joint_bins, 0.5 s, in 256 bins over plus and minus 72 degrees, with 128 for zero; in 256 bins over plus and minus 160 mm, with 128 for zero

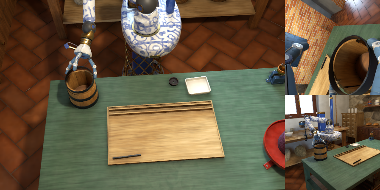R joints 134 73 62 133 -52 -17 142, 357 -370 210, 91 -24 -32, -31 9 -95, 142, tips 0 -66 146, 74 44 141, -75 44 141. Torso joints 582. Base. Camera 1311 -118 1442, -54 4 -84, 8 100 0

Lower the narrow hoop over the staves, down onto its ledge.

130 135 126 127 120 127 128 230 128 128 128 128 128 128 128 128 128 128 128 128 128
